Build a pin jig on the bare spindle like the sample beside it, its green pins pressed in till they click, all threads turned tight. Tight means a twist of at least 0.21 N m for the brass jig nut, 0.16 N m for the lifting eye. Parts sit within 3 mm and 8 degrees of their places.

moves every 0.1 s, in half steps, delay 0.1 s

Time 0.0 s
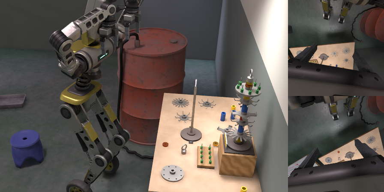C531 R455681675500600500545500589110e404651631 L484677716500600500545500589110e488644784

hold
B500500497
B500500488
B500500475
B500500463
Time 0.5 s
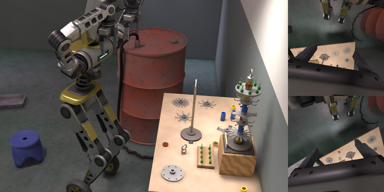C531 R454681674500600500547500588110e402651631 L483677714500600500547500588110e488644783

B500500452
R498500499 B500500443
L499500498 B500500436
B500500430
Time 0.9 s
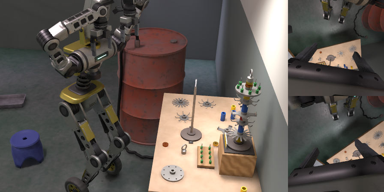C531 R444681669500600500560500580110e388651634 L480677704500600500560500580110e495644773

B500500426
B500500425
B500500426
B500500429
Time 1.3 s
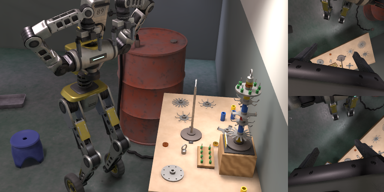C531 R428681664500600500577500564110e366651643 L471677690500600500577500564110e502644754

B500500433
B500500440
B500500448
B500500458
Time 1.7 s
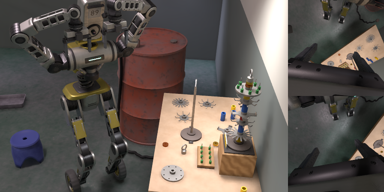C531 R415681663500600500588500547110e349651655 L461677680500600500588500547110e504644735

L502500501 B500500470
B500500482
B501500493
R502500499 B509500499
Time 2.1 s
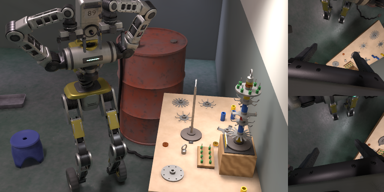C531 R409681663500600500592500540110e341651662 L457677676500600500592500540110e504644727

R502500499 L502500501 B522500501
B536500501
B547500500
B555500499
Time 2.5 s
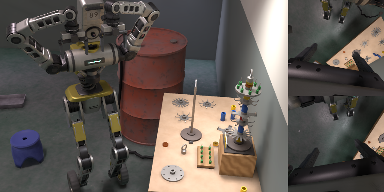C531 R414681653500600500592500540110e345651654 L462677666500600500592500540110e508644719

B559500499
B558500500
B553500500
B546500500
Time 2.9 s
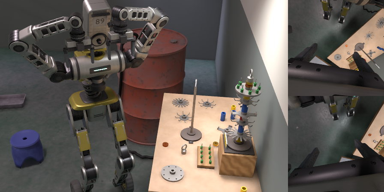C531 R424681629500600500592500540110e355651631 L472677642500600500592500540110e518644695

B535500500
B521500500
B508500501
B501500506
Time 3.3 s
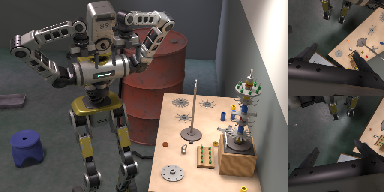C531 R430681616500600500592500540110e361651616 L478677629500600500592500540110e524644680

B502500514
B506500524
B510500533
B513501541
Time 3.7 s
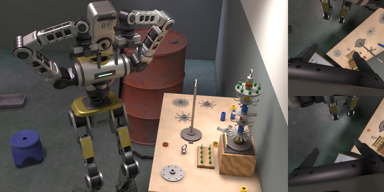C531 R434681615500600500589500545110e365651612 L481677631500600500589500545110e525644683

B515501549
L502500501 B517501557
B519501564
R502500501 B520501569
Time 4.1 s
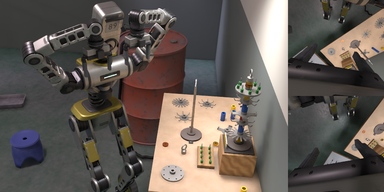C531 R449681610500600500581500559110e380651596 L493677633500600500581500559110e528644691

B521501572
B522501576
B523502578
B523502579
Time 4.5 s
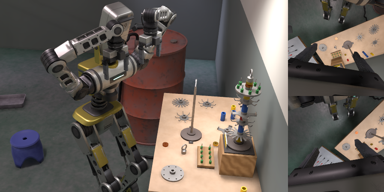C531 R471681606500600500566500576110e406651578 L508677639500600500565500576110e529644703

B523502579
L499500502 B522501578
R500500500 B521501575
B521502571
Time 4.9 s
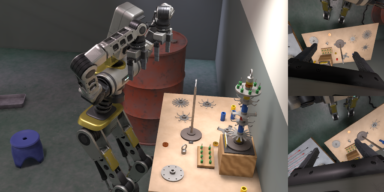C531 R494681608500600500545500589110e439651565 L523677649500600500545500589110e528644716

B520502567
B518501562
B515500555
B513500547
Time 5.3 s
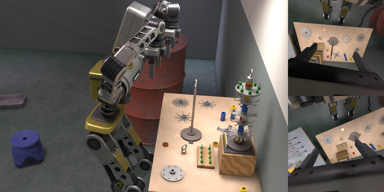C531 R513681614500600500526500596110e469651561 L533677660500600500526500596110e524644727

R498500499 B511501539
B509501531
L501500498 B507500522
B504500512
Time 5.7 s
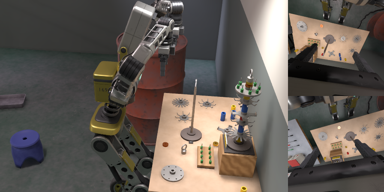C531 R523681620500600500515500599110e486651562 L537677667500600500515500599110e520644734

R499500498
hold
hold
hold
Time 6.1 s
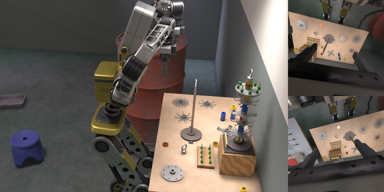C531 R524681620500600500514500599110e489651562 L538677668500600500514500599110e520644734

hold
hold
R509512490501506498500 L512512501500494500500
R521528477501514496500 L526528503499486498500
R534546460502522494500 L542544506497476497500
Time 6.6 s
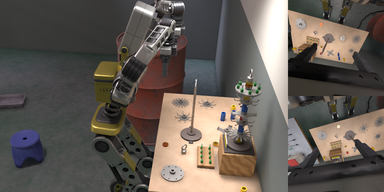C531 R525683619501600500518499598110e489652561 L540679668501600500511500599110e520644734

R544558448505528491500e508548450 L552556507497468497500
R550566442505532489500 L558564508497466497500
R553566440507534490500 L557568510495466496500e514514517
R550564442509534492500 L553568519493468496500e519524528
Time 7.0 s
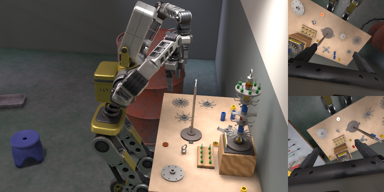C531 R535696607508600503539494592110e490661551 L551692670503600498487503599110e524647737

R548564443509532492500 L547570524489468495500e526534539
R550562444509532492500 L543574531487468496500
R549560445510532493500 L537576538484470497500
R547556447510534493500 L526576547480472498500
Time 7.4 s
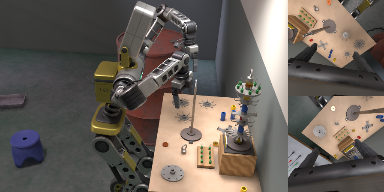C531 R546710594515599507560485579110e488672542 L562708676507599490463512592110e528654746

R545554446510534493500 L515576554477474500460e495568588
R545552446512532493500 L504574564475478501460e484584597
R545552446512532493500 L496572565474482505460e473600600
R542552448514532494500 L490568564475482507474e466608590
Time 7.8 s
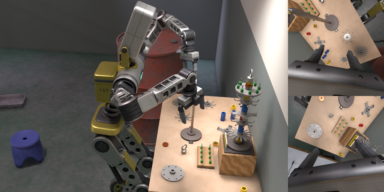C531 R557723582522597512577475559110e486682537 L564725688510596474447528580056e527668765

R542550450514532494500 L490566562476480510500e456606575
R542548448514532494500 L492560558477478514500e449602560
R542546448514530494460 L493556554479478515500
R542546450516530496460 L495554553481476515500
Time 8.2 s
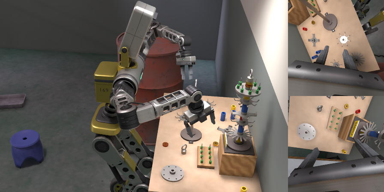C531 R566734571530594517587466535109e484690534 L562739702507590457433536564044e517692782

R542546450516532496460 L494552548483476516500
R542544450516532496473e504528495 L495548546484474518500
R541544451516530496500e507528496 L497546545486474519500
R538542455518530497500 L498546543487474517500
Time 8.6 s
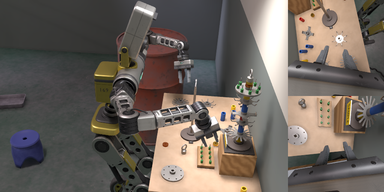C531 R575744559536591520592461509043e484695533 L561750712505584447417534545044e505708788

R536536462518530497500 L496544543487474517500e454526508
R535534466518530497500 L497542541487474517500
R532532470518530497500 L499542541487474517500
R531530473518530497500 L499540539486474519500
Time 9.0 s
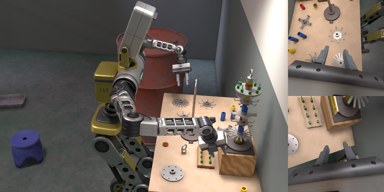C531 R583752551543587524590460482043e487698533 L560760722506579439406526524044e494715789

R531526478518530497500 L497542539486474519500
R529526479517530499500 L497542539486474519500
R526526481517530499500 L499542539488474519500e485498500
R528524483517530499500 L499544539488476521500e498486501
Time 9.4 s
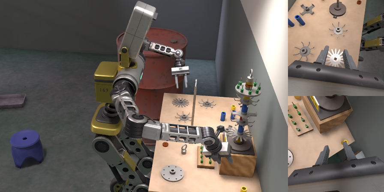C531 R590758546550583524582463457043e491700534 L560769730508573432401513502044e488718789

R528522483519530499500 L498548535488478519500e506482502
R527522485520530497500 L499548518492486512500e514484502
R525522486520530497500 L501542504496494505500e520484502
R525522486519530499500 L501526498e515492500
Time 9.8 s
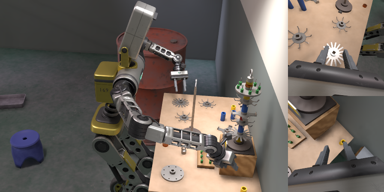C531 R596764543557579524569470434043e495702534 L559780736509569428401501488044e489714790

R526520489520530497500 L501508498500498500500
R524520488520528497500
R525520486520528497500 L500500500500500500500
R526520489520528497500
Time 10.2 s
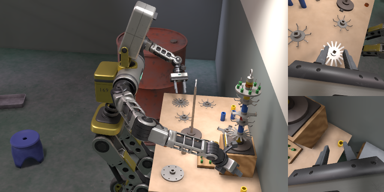C531 R602768540563575522552481417043e498704535 L560782736510568428401500487044e491713790

R524520488521528498500
R525524486521528498500
R526530489520526497500
R523536494513518498500
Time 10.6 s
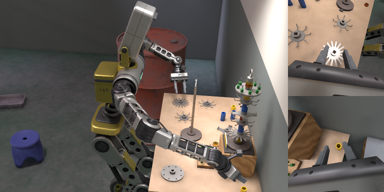C531 R607773537569570520532495405043e503708537 L560782736509568428401500487044e491713790

R517538499509510498500
R511526499
hold
hold
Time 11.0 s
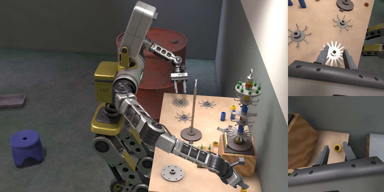C531 R611780536571568519526500403043e507713539 L560782736509568428401500487044e491713790

hold
R504512501
R508528502
R513544504
R513550504
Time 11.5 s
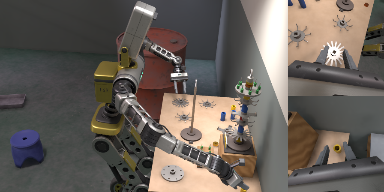C531 R612783537570568519526500403043e508716540 L560782736509568428401500487044e491713790

R509546505
R504532501
R500516500
R500506500500502500500
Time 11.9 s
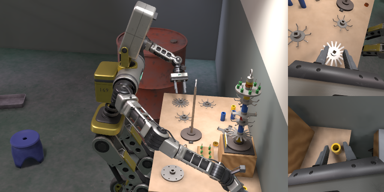C531 R614792537570568519526500403043e512723544 L560782736509568428401500487044e491713790

hold
hold
hold
R500500500500500500460
R500500500500500500460
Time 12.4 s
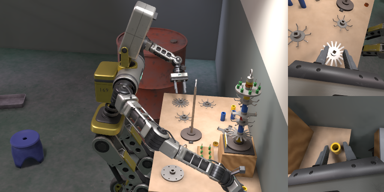C531 R614793537571568518525500403043e512723544 L560782736509568428401500487044e491713790

R500500500500500500466
hold
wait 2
R500480500
R498454501
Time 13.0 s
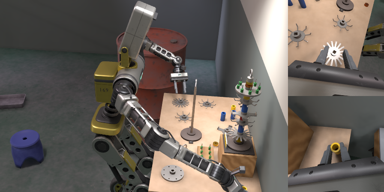C531 R614793538571568518525500403024e512723544 L560782736509568428401500487044e491713790

R490428512500498500500
R480412527e466422474
R467410542500496500500
R457418554500494500500e446432478
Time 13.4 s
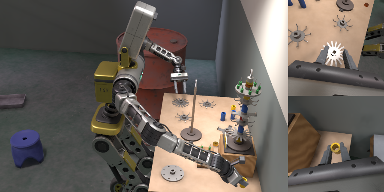C531 R611778541571568519526500403024e507711539 L560782736509568428401500487044e491713790

R454422559e443456480
R456420560502494501500e443476481
R458418561502494501500e442492483
R457418563500494500500e446500486
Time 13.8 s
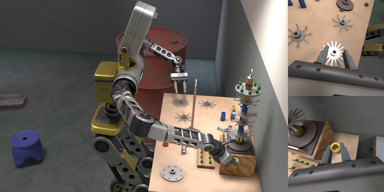C531 R602760553570568522529500404024e495700535 L560782736509568428401500487044e491713790

R458420565500492500500e459504490
R460422567500490500500e468494495
R459426569500488500500
R460428574501486498500
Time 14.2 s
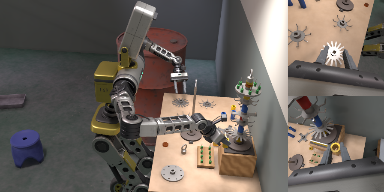C531 R592743567569568525535500406024e485700532 L560782736509568428401500487044e491714790

R463430579501484498500
R463434583502482499500
R463436585502480501500
R463438585500480500500
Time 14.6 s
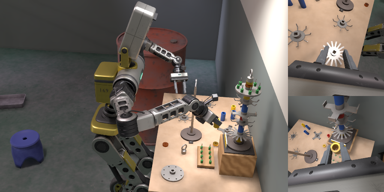C531 R583727584566567534545500411024e483697533 L560782736509568428401500487044e490714790

R462440587501480498500
R462444589502478499500
R460446588502478501500e523460515
R459446590499478502500e527450520
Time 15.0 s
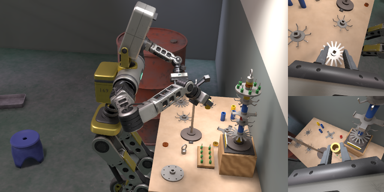C531 R575714604561566544559500419024e487691534 L560782736509568428401500487044e490714790

R457448592498478501500
R457452590499478502500
R458452588499478502500
R461458584499480502500
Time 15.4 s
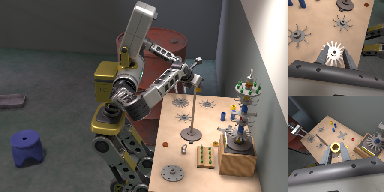C531 R565703624552568552571500430024e493681539 L560782736509568428401500487044e491713790

R475482566500486500500
R490504543500492500500e516480517
R496510520e507490510
R498504506500498500500e501498502
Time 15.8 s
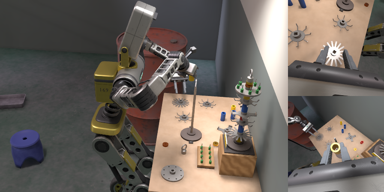C531 R559698638545568557578500438024e499673545 L560782736509568428401500487044e491713790

hold
hold
R515500515 L502512494
R530500534 L501526488
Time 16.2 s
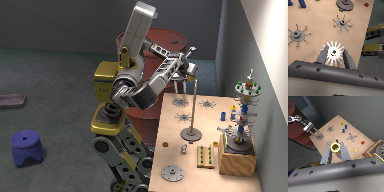C531 R559698639545568558579500439024e499673546 L560782736509568428401500487044e491714790

R541504547 L503544484e537490500
R540510549502500501500 L503552482e547490497
R526520532 L499546487e538498497
R509532511 L499534496
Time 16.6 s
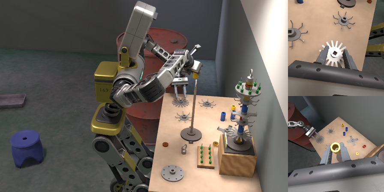C531 R567699648544568558579501439024e508669553 L560790733509568427401500487044e498712789

R500542500 L501516498500500500500
R499554498 L500504500500500500460
R500560500 L500500500500500500460
R500562500e506506500 L500500500500500500465
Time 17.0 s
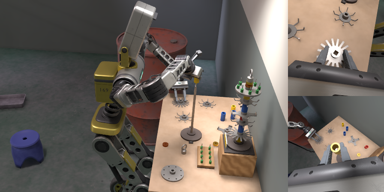C531 R568709650544568558579501439024e510671553 L560795732509568427401500487035e501712789

R500570500 L500500500
R500580500
R502594499498502499500
R501604498
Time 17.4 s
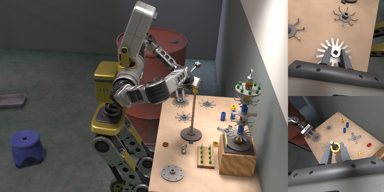C531 R568725650544568558579501439024e513673554 L560795732509568427401500487027e501712789

R501606498
R500606500
R500606500500498500500e535582494
R502604501e530588498
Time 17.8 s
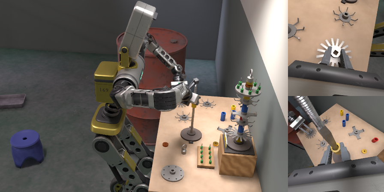C531 R568748650545569557579500438024e521685554 L560795732509568427401500487027e501712789

R502604501e522592496
R501604498e515596500
R501600498e503596497
R500590500e496592499
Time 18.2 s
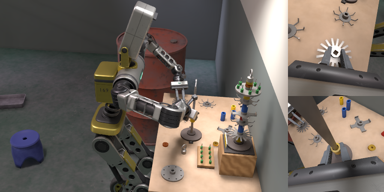C531 R568772650544568558579501439024e526705554 L560795732509568427401500487027e501712789

R500568500e490576499
R500544500e488556499
R501522498
hold
